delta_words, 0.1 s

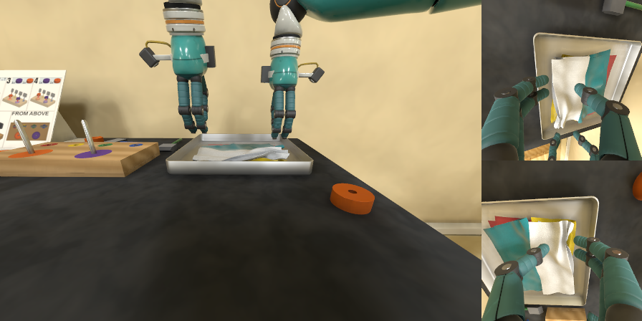R 89 62 391, -1 100 5, 0 5 -100, 38, tips 0 -28 146, 12 26 147, -12 27 147. L -87 37 359, 0 95 31, 2 -31 95, 39, tips 0 29 146, 12 -28 147, -12 -27 147. Base. Head 0 20. Camera 155, 0 34 94, 100 0 0

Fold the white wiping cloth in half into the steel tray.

R down 13 away 9 tipnear 4t500500500i500500500m500500500 L right 0t500500500i500500500m500500500 B500500500
